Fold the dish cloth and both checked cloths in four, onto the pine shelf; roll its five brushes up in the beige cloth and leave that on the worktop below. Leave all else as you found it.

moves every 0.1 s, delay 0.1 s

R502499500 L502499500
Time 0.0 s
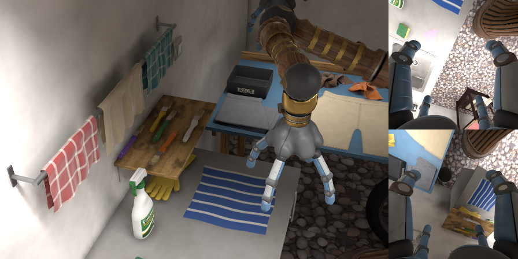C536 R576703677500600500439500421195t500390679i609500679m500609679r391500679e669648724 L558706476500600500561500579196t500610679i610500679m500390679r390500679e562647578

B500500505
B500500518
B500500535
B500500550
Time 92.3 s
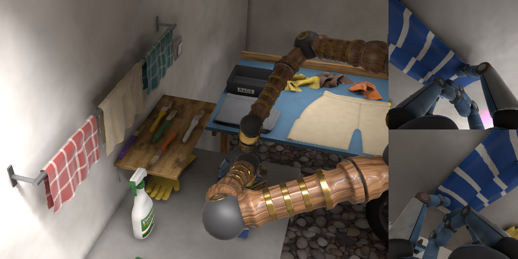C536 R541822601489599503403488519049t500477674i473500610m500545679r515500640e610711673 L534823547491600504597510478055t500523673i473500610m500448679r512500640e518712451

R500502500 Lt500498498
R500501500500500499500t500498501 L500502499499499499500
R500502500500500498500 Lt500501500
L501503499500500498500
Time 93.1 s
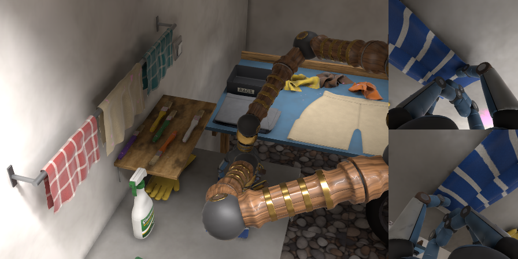C536 R541823601492600503402491519049t500477674i473500610m500546678r515500640e609711672 L534823547492600503597509478055t500523673i473500610m500448678r512500640e518713451

hold
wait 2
Lt500501501m500489501
Lm500486502
Lt500502502m500486502
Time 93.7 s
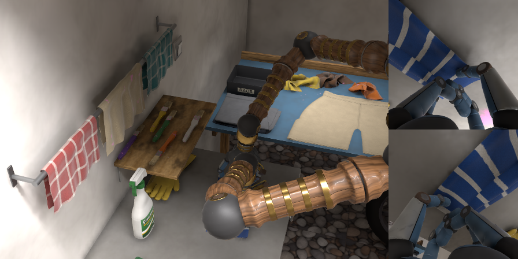C536 R541823601492600503402491519049t500477674i473500610m500546678r515500640e609711672 L534823547492600503597508478054t500522672i473500610m500448678r512500640e518713452

Lm500486501
Lt500500499m500486501
Lt500499498m500486501
Lt500500499m500486501
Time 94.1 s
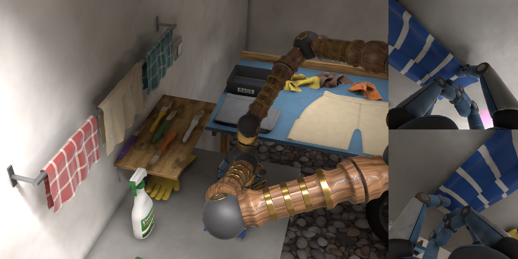C536 R541823601492600503402491519049t500477674i473500610m500546678r515500640e609711672 L534823547492600503597508478065t500522672i473500610m500437678r512500640e518713452

Lm500486500
Lt500501501m500486499
Lt500502502m500486499
Lt500502503
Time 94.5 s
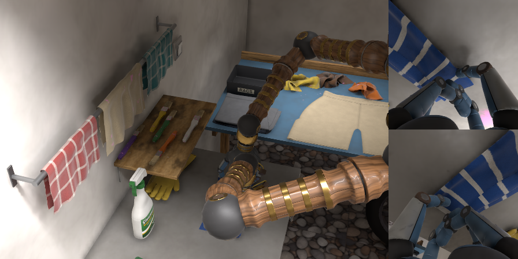C536 R541823601492600503402491519049t500477674i473500610m500546678r515500640e609711672 L534823547492600503597508478081t500521671i473500610m500421678r512500640e518713452

Lm500493500
Lt500500499m500495500
Rm500509500 Lm500495501
Rm500514502
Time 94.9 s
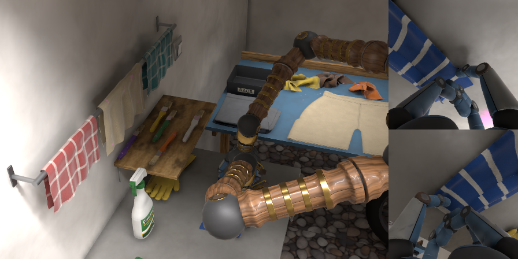C536 R541823601492600503402491519049t500477674i473500610m500546678r515500640e609711672 L534823547493600502597507478089t500521672i473500610m500412678r512500640e518713452

Lm500496500
Rm500514502 Lt500501502m499495500
Rm500514502 Lt500502502
Rm500514502 Lt500503503m500496500
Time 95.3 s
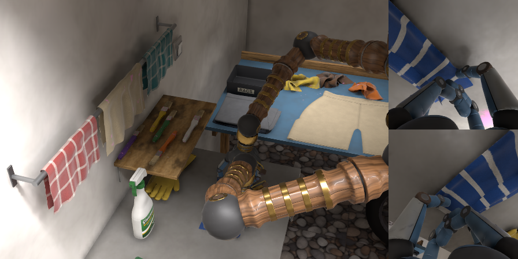C536 R541823601492600503402491519057t500478673i473500610m500555679r515500640e609711672 L534823547493600502597507478095t500521671i473500610m500406679r512500640e518713452

Rm500514501 Lm500496500
Rt500498501m500514501 Lt500501500m500496500
Rt500500498m500514501 Lt500500499m500496500
Rm500514501 Lm500496500
